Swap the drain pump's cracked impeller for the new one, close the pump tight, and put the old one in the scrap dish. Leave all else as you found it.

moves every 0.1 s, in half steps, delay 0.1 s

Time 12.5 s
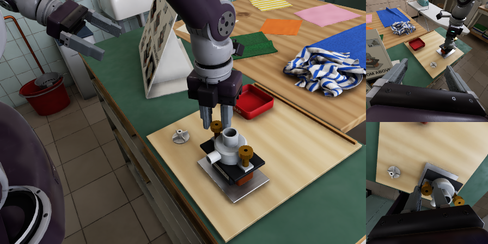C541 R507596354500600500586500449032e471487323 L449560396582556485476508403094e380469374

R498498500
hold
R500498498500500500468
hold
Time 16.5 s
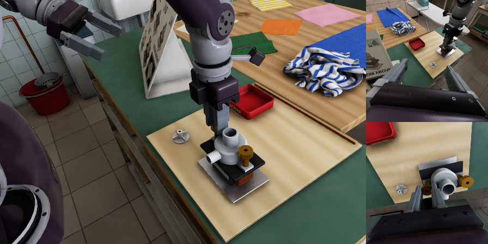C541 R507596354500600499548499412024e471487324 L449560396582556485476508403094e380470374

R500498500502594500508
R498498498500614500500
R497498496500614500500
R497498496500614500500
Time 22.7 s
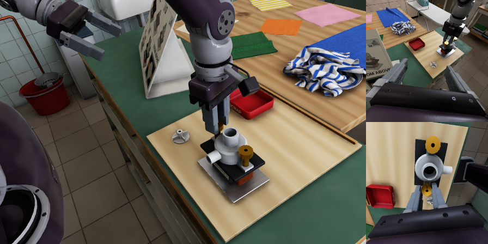C541 R507596354500600500440500420026e470487323 L449560396582556485476508403094e380470374

R498498500500386502500
R498498500502386500500
R498498498502394500500
R498498498500432500500
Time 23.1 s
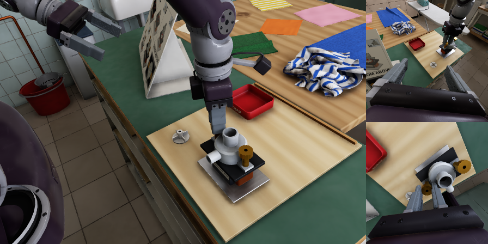C541 R507595354500600500509500400026e470487323 L449560396582556485476508403094e380470374

hold
hold
hold
R498498498500546500510
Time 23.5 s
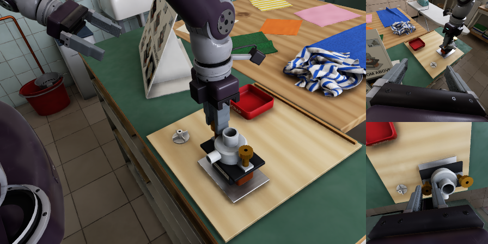C541 R507595354500600500548500412026e470487323 L449560396582556485476508403094e380470374

R498498498500592500506
R498498498500612500500
R500500500500614500500
R500500500500614500500
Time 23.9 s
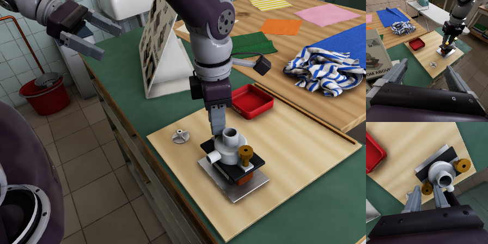C541 R507595354500600500507500400032e470487323 L449560396582556485476508403094e380470374

R500500498500614500500
R498498498500614500500
R498498498498614500500
R498500498498614500500
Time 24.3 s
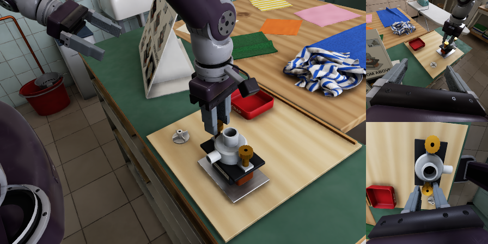C541 R507596354500600500431500428032e470487323 L449560396582556485476508403094e380470374

R498500498500614500500
R498500498500614500500
R500498498500614500500
R500500498498614500500
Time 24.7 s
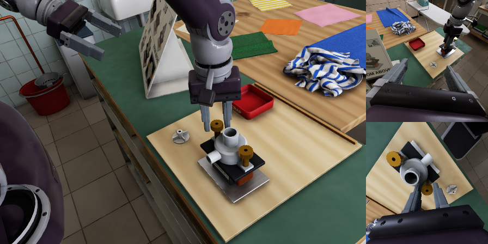C541 R507596354500600500401500514032e470488323 L449560396582556485476508403094e380470374

R498500498498606500500
R498498498500568500500
hold
R498498498500504500500
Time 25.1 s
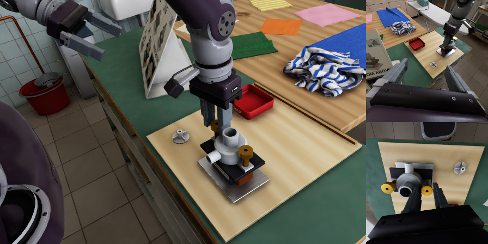C541 R507596354500600500433500575032e470488323 L449560396582556485476508403094e380470374

hold
hold
R500498500500500500468
hold
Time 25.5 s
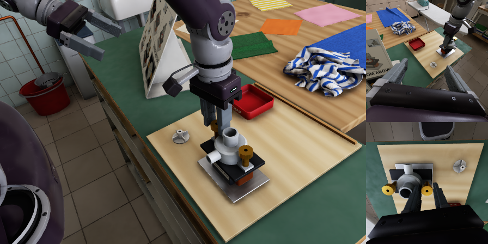C541 R507596354500600500435500576032e470488323 L449560396582556485476508403094e380470374

hold
hold
R500498498502492500500
R500498498502452500500
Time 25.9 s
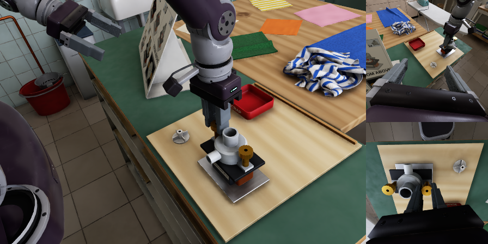C541 R507596354500600500435500576024e470488323 L449560396582556485476508403094e380470374

R500498498502410500500
R500496498502390500500
R500496498502388500500
R500496498502386500500
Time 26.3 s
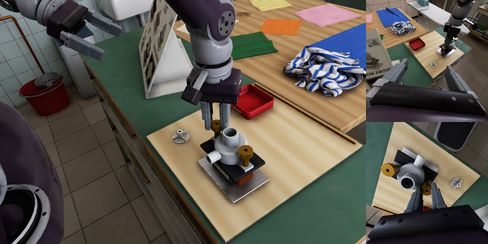C541 R507596354500600500402500522024e470488323 L449560396582556485476508403094e380470374

R500496498502386500500
R500494498500386500500
R500494498500386500500
R500494498500386500500
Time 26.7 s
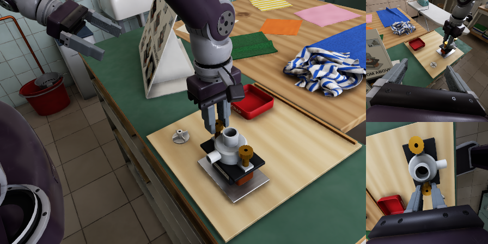C541 R507596354500600500413500451024e470488323 L449560396582556485476508403094e380470374

R500494498500386500500
R500492498500386500500
R498496498502386500500
R498498500502386500500
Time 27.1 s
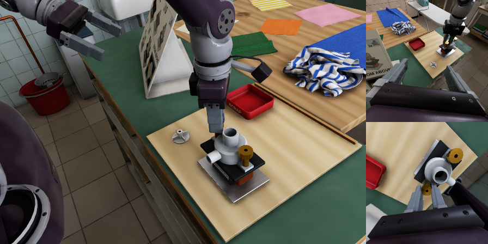C541 R507595354500600500489500401024e470487323 L449560396582556485476508403094e380470374

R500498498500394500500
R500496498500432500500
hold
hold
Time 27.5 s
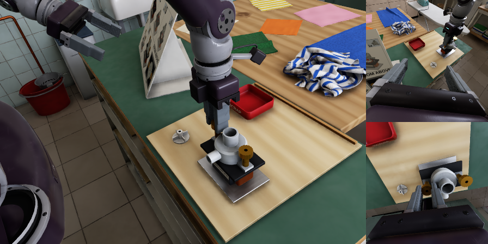C541 R507595354500600500548500412024e470487322 L449560396582556485476508403094e380470374

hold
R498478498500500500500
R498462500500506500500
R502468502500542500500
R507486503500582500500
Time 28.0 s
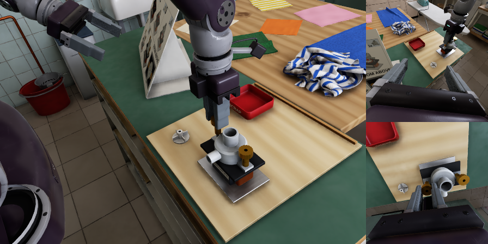C541 R507591354500600500546500411025e468485321 L449560396582556485476508403094e380470374

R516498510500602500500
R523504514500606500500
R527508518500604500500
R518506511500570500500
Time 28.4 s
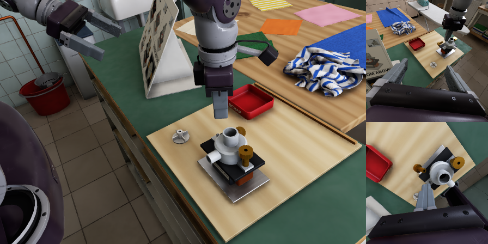C541 R510590356500600500481500402000e470487322 L449560396582556485476508403094e380470374

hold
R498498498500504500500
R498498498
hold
